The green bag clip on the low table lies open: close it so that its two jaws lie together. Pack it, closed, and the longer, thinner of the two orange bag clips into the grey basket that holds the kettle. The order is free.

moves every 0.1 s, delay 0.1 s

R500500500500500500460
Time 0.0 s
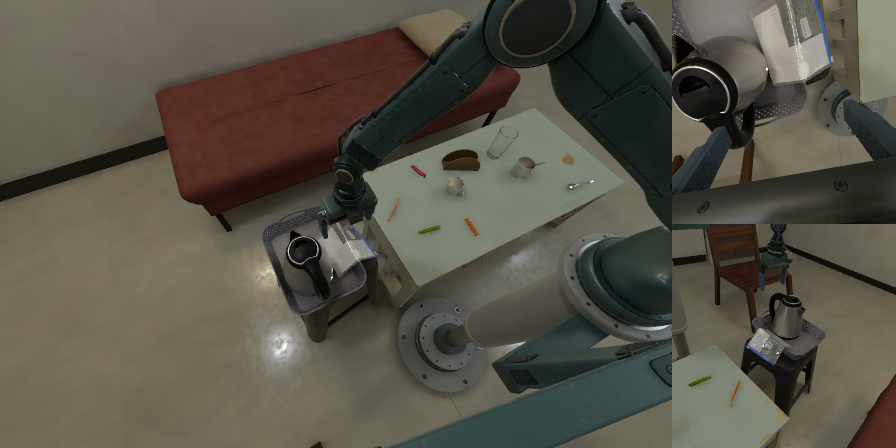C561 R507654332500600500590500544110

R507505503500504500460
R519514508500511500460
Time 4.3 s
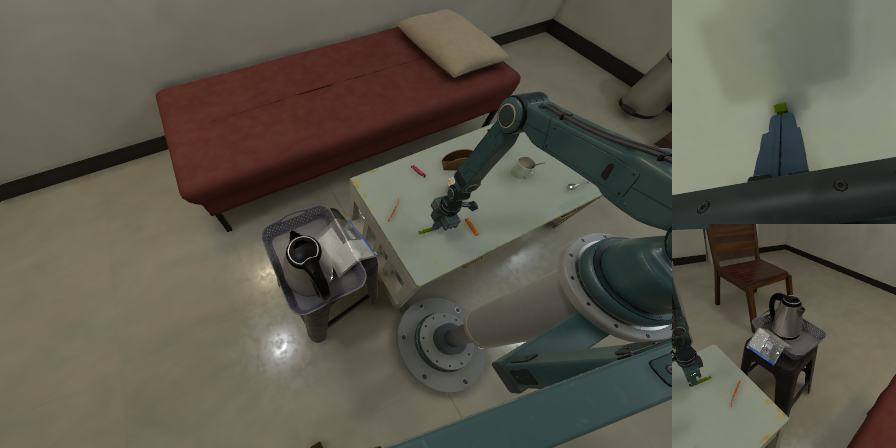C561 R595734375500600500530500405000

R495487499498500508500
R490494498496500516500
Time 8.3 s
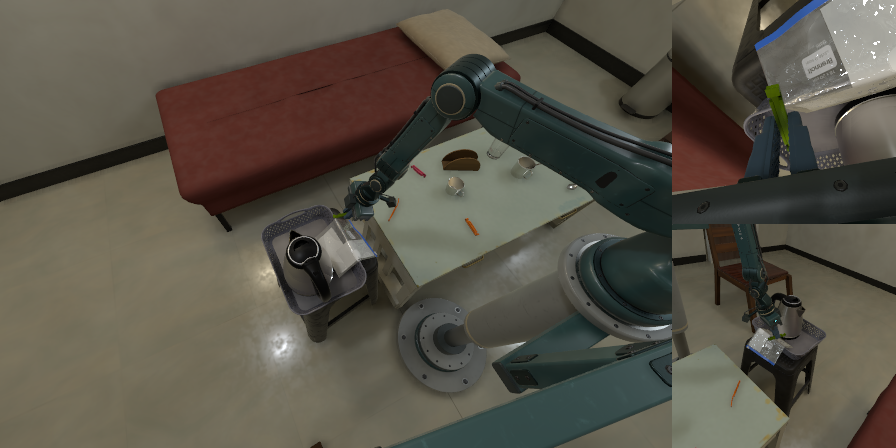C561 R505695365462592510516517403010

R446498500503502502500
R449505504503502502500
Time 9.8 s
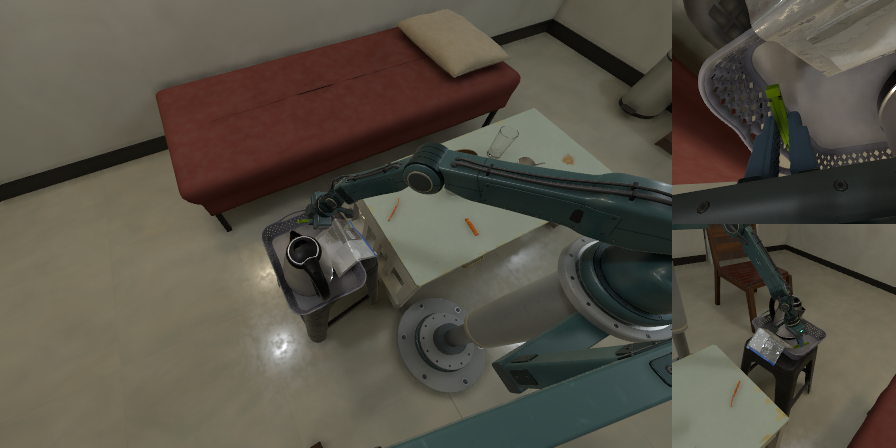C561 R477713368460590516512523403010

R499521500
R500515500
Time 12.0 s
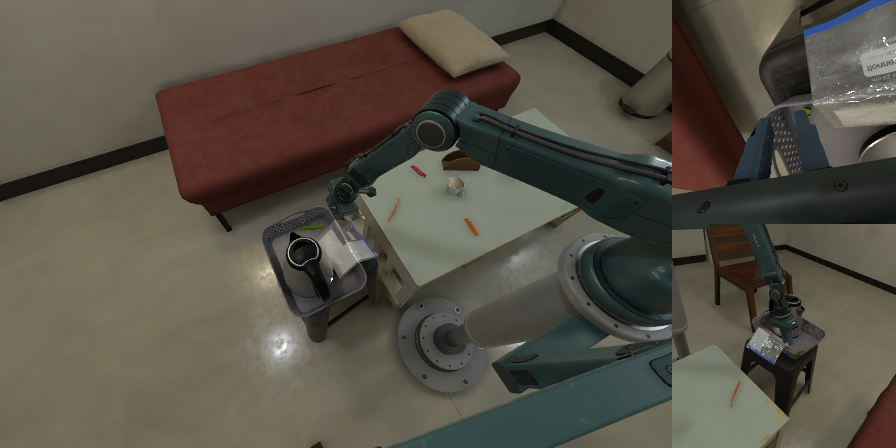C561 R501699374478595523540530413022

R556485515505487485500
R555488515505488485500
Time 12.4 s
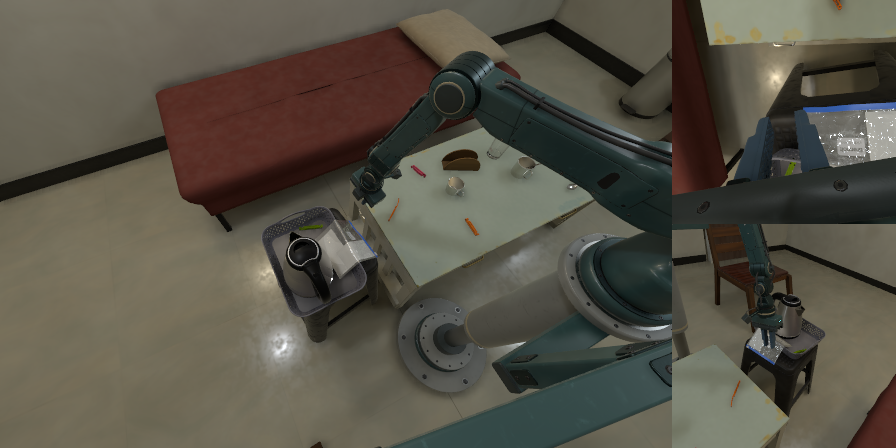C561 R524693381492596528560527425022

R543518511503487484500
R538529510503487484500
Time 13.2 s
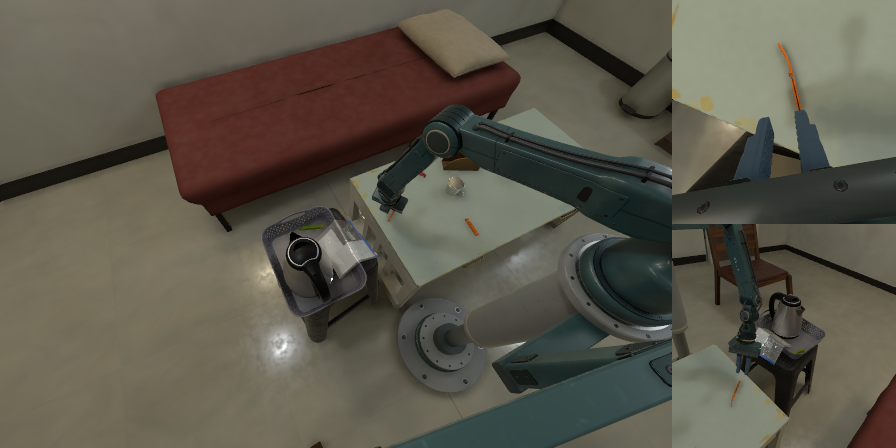C561 R550717388520591536587501451022

hold
hold
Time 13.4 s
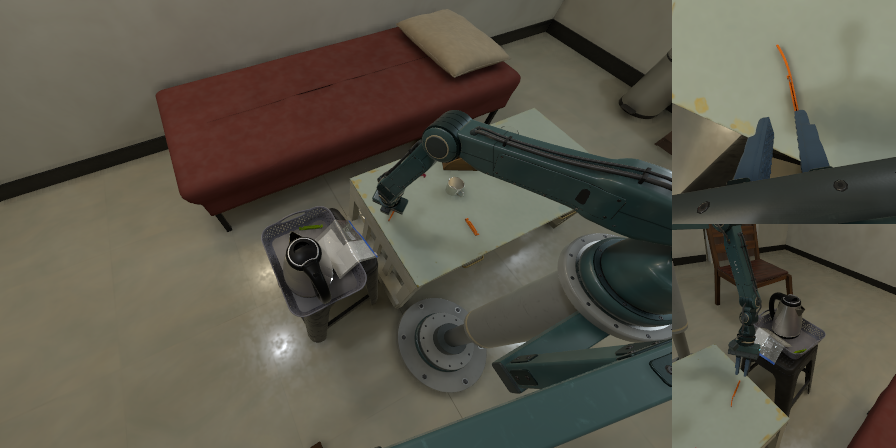C561 R551718388520591536588500452022

R506512504
R513524509
R517533511
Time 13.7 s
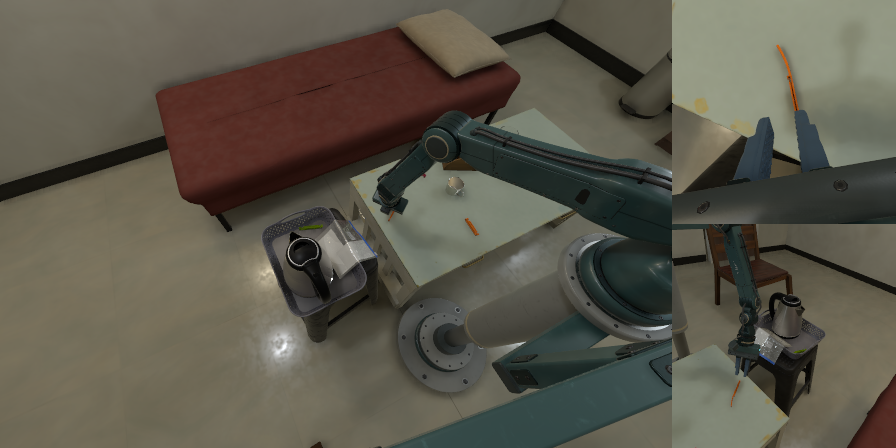C561 R551720389520591536588500452022

R513532511
R509527507
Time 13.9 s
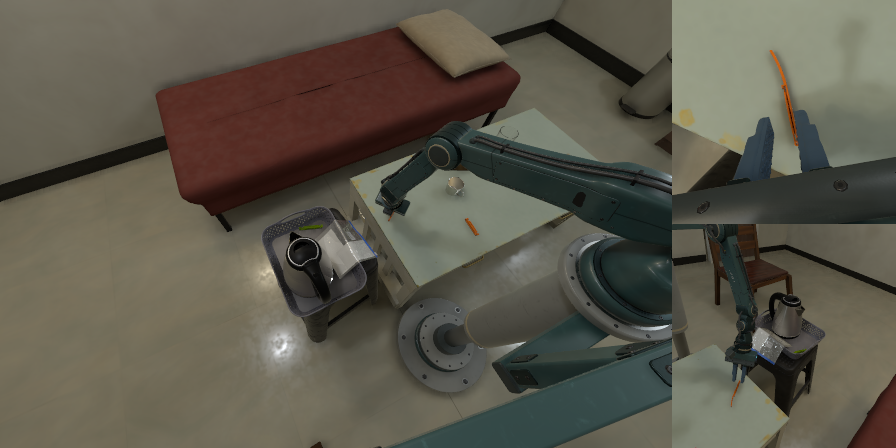C561 R555726391520591536587500452022

R505520504
R502511502
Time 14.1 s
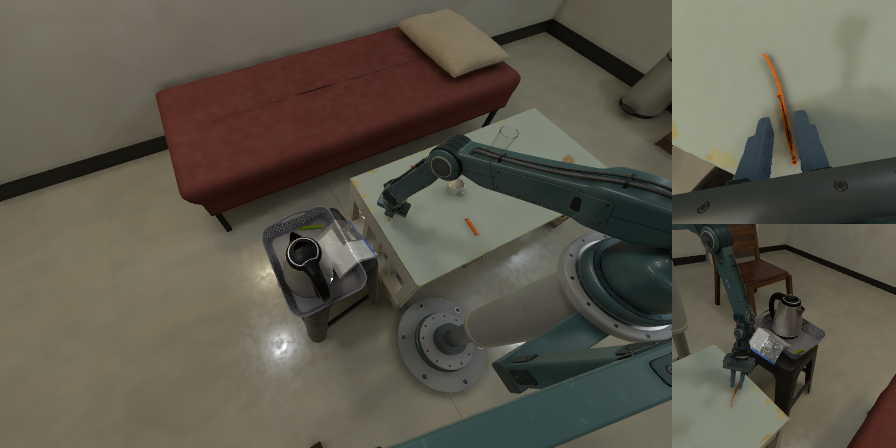C561 R557733393520591536587500451022

hold
hold
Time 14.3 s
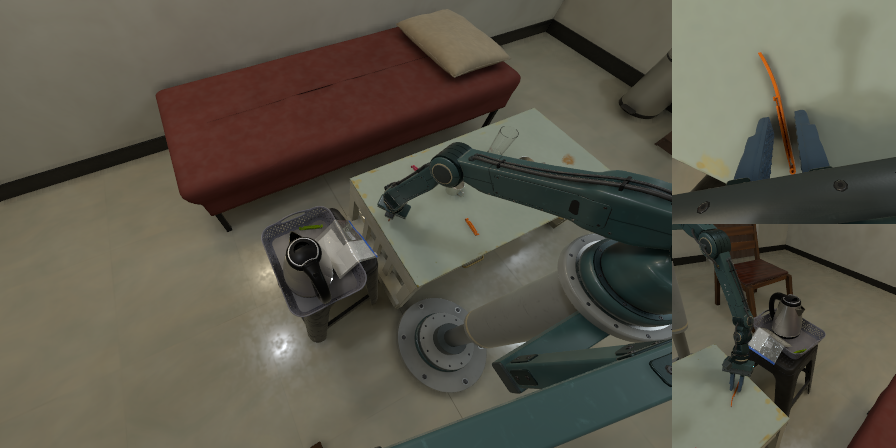C561 R558735393520591536587500452022

hold
R499500500500500500478
hold
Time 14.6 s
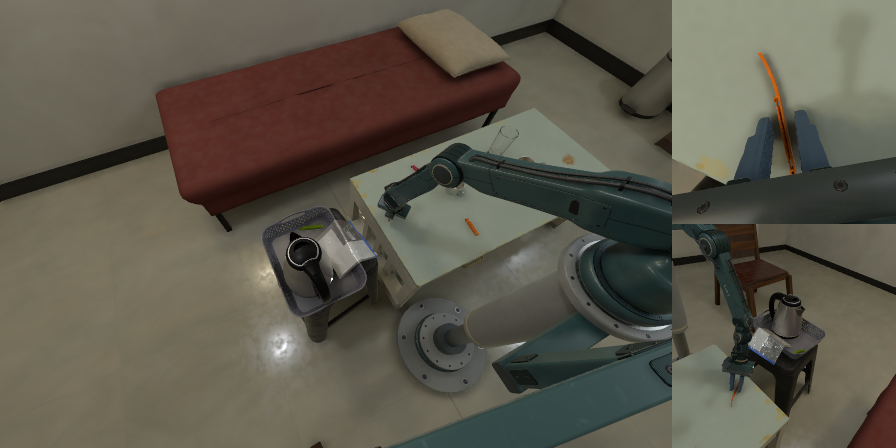C561 R558735393520591536587500452022

R500500500
hold
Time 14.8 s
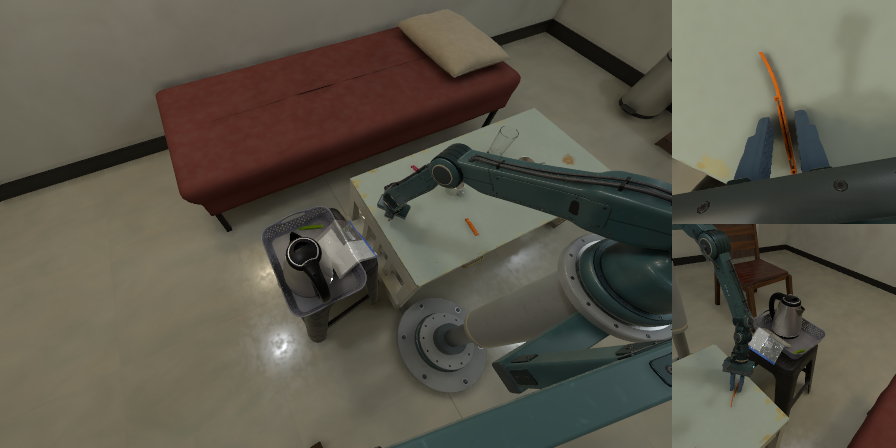C561 R557735393520591536587500452022

hold
hold
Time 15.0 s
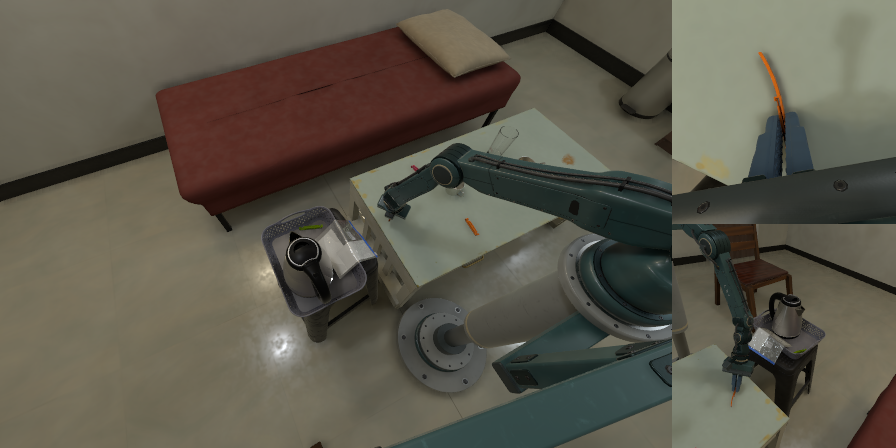C561 R557735393520591536587500452005

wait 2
R499491500
R498477500500499500500
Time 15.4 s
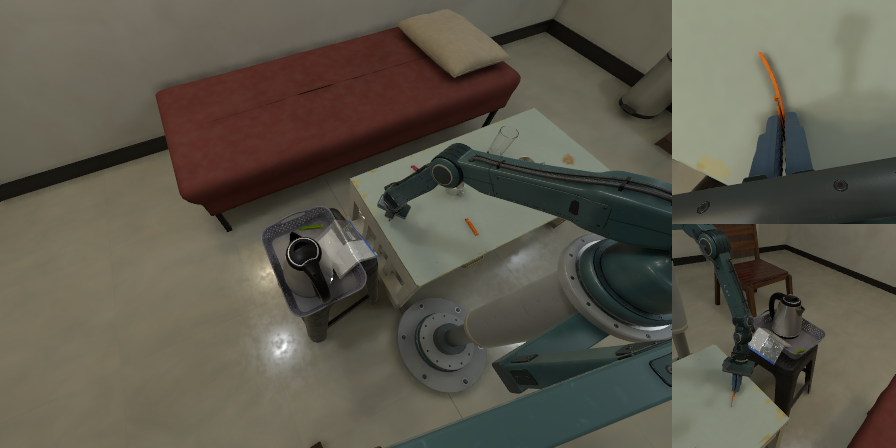C561 R557735393520591536587500452005

R496465501497492499500
R494460501493480498500
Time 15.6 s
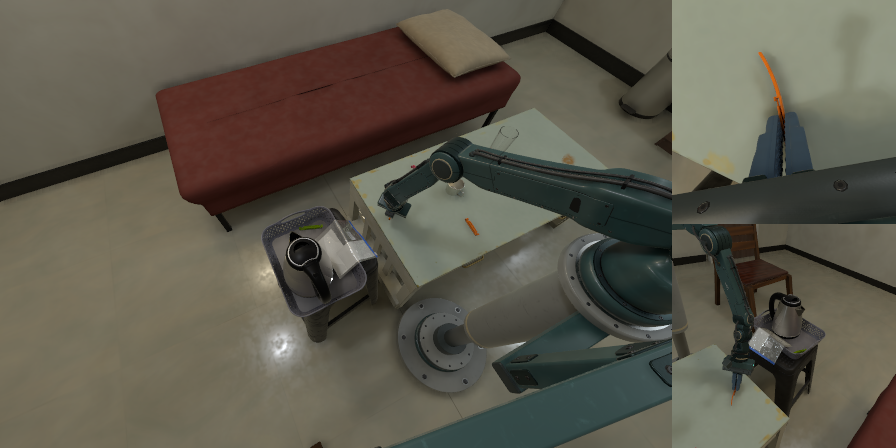C561 R557731393520591536588500452005

R491456502491472497500
R487452502491468498500
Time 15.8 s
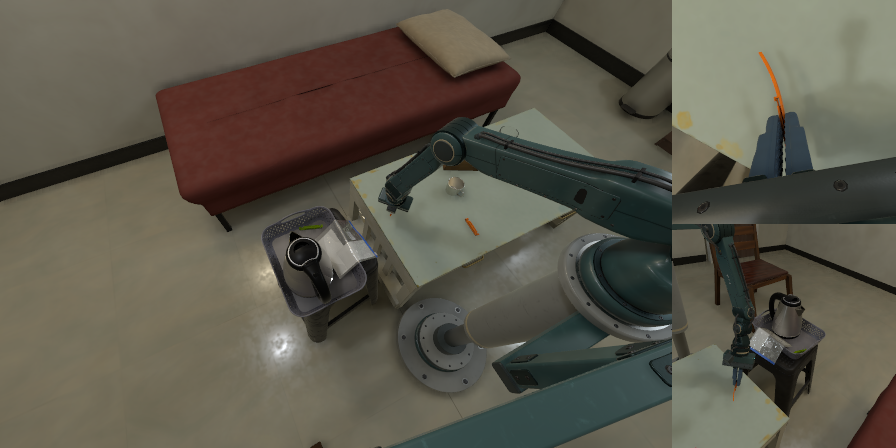C561 R556723393516592535593497463005

R482454501492467498500
R476459497493467498500
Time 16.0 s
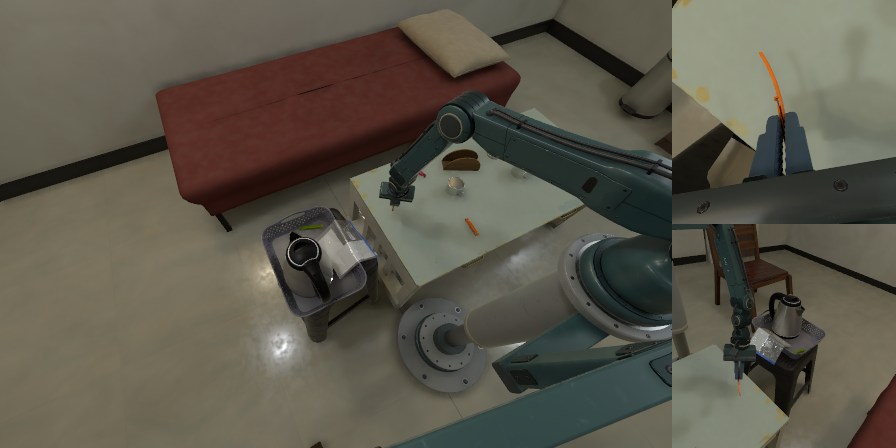C561 R553713394510594532599494486005

R468468492494466499500
R461477488495467500500
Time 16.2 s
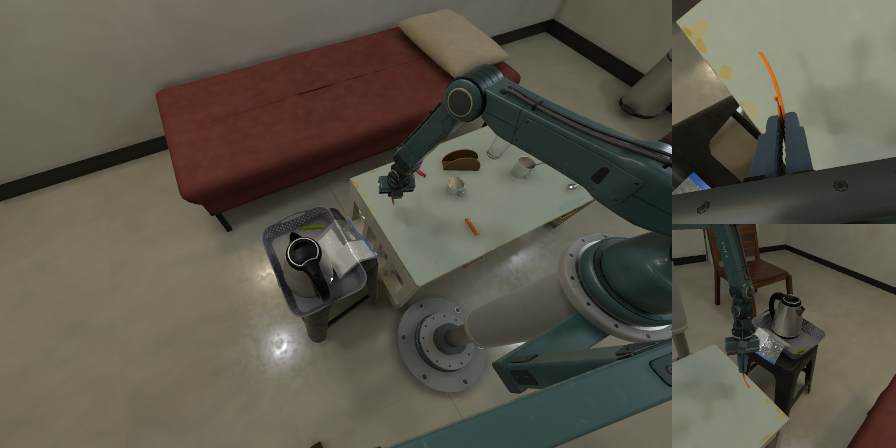C561 R549704393504596529599493510005

R454485484496467500500
R448491481497466501500
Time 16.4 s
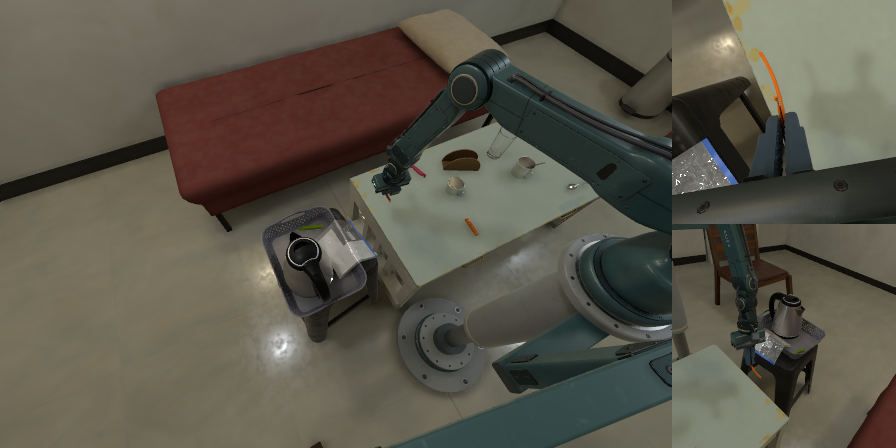C561 R541699391498597526594493534005

R445495479499466501500
R445495478500466502500
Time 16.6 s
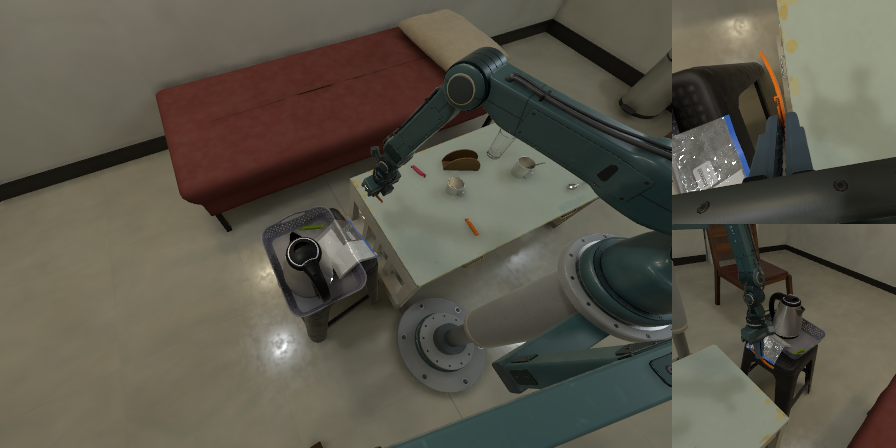C561 R530697387492597522583494555005

R446496478501467503500
R444496478501466504500
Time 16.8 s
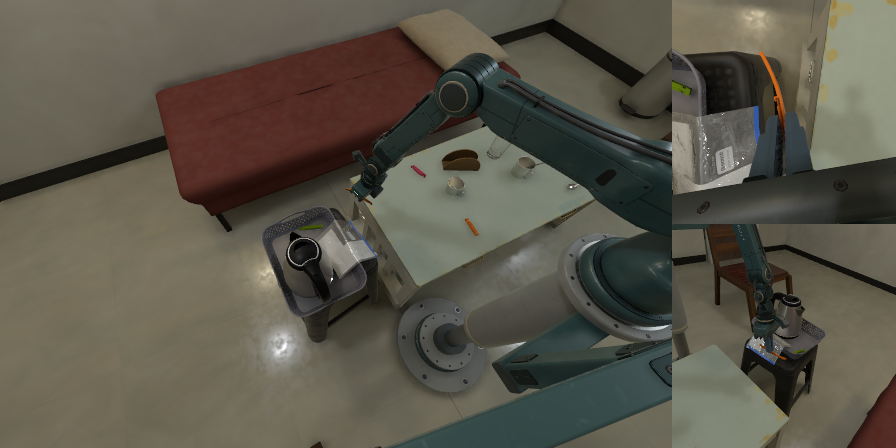C561 R519696382486597519567495574005

R444496478502467504500
R444495477504467504500
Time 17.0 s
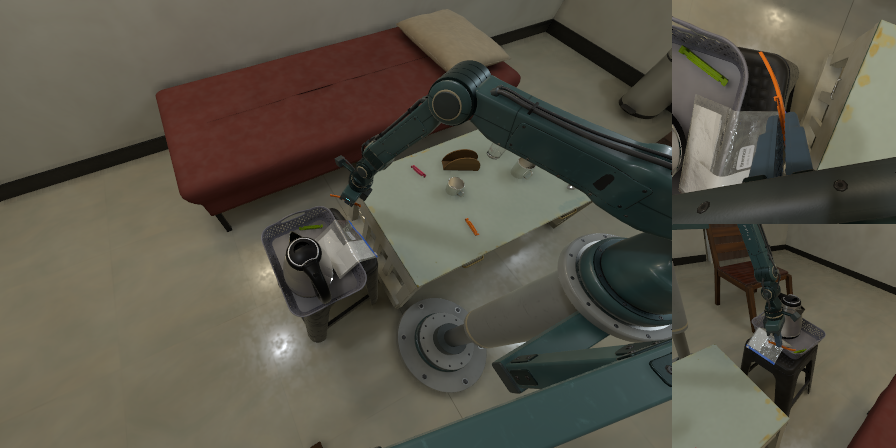C561 R507695378479596516548496588005

R446496478505467505500
R449497478506467505500
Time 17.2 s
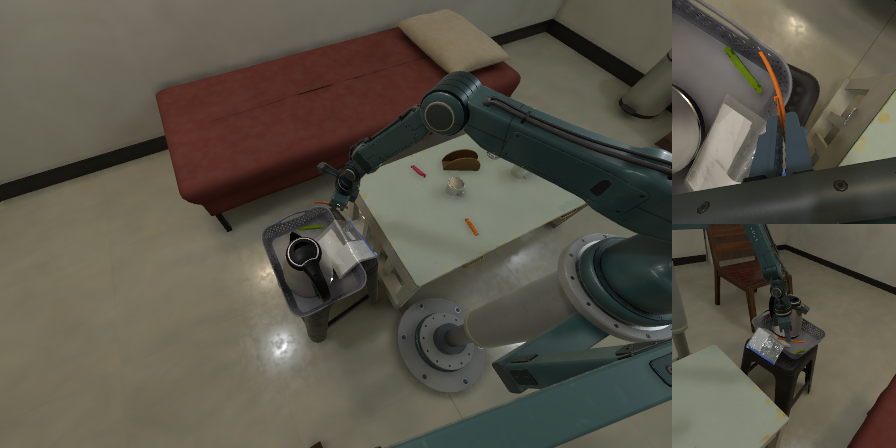C561 R496694373473595513526495596005

R455501479507468506500
R463507479508468507500
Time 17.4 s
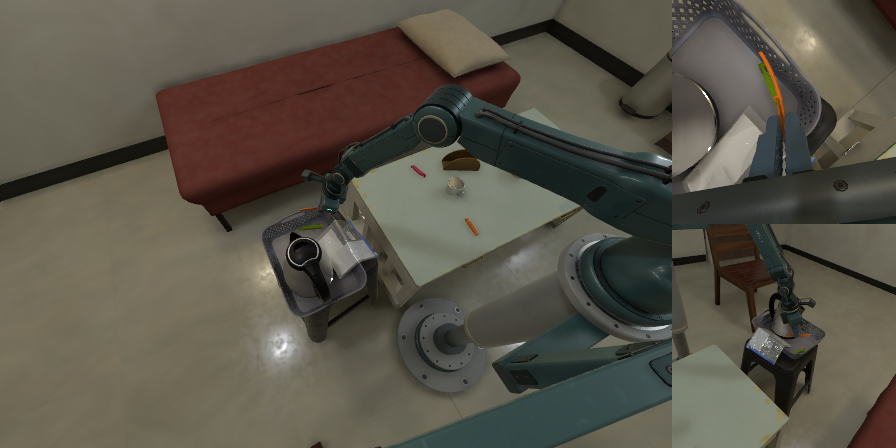C561 R485693368467594509502491600005

R474515480508470507500
R489522483508475506500
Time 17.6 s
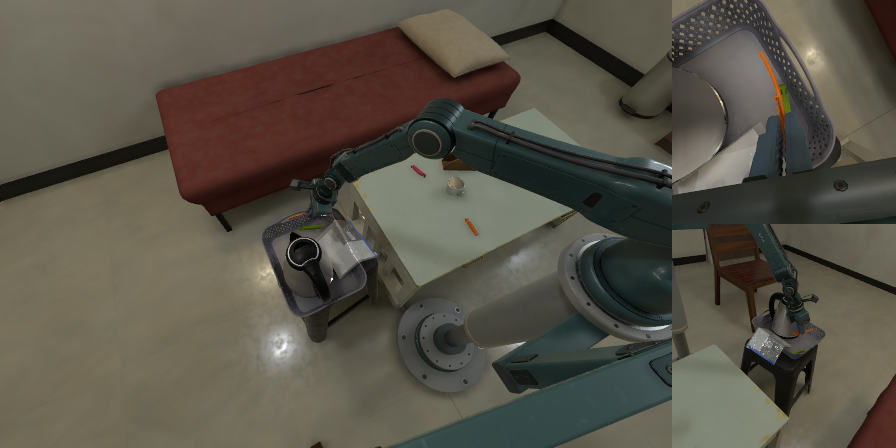C561 R477694364461592506480485597005

R499520488506483504500
R502511494503492502500
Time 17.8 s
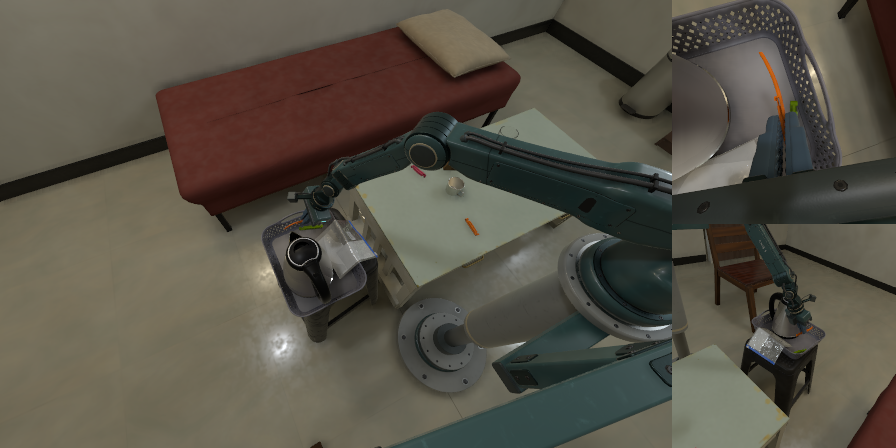C561 R474699360456590503463479590005

hold
hold
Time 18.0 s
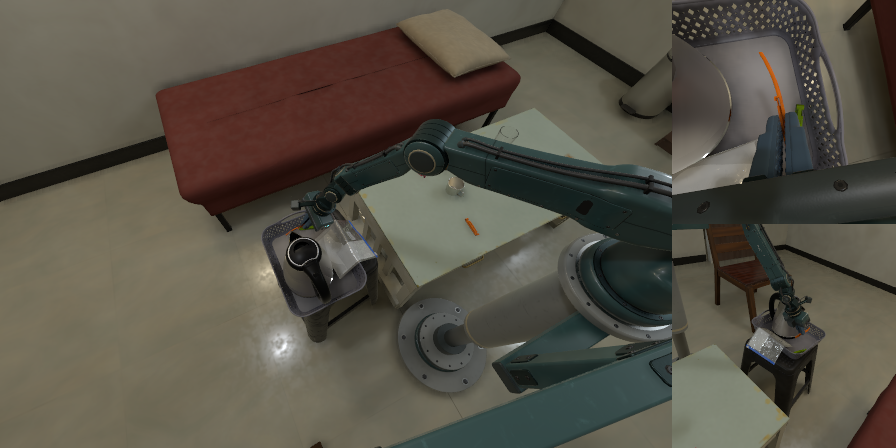C561 R474701358454589503457476587005

hold
R500510500
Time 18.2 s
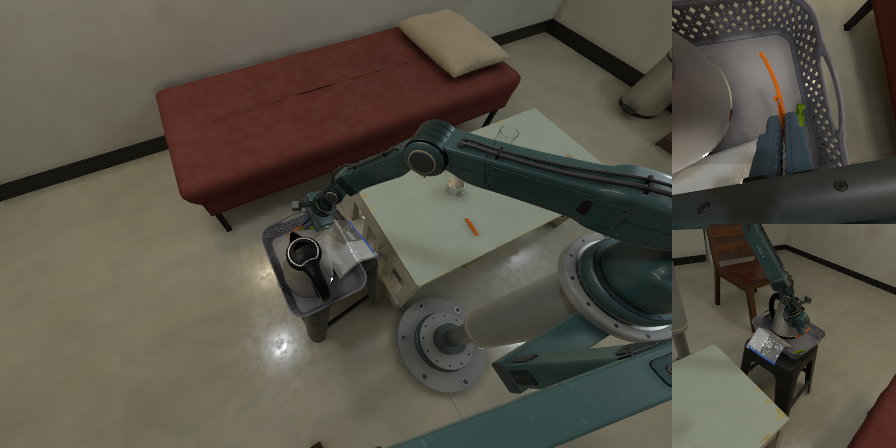C561 R474702358454589502457476587005

R500522500
R501532500
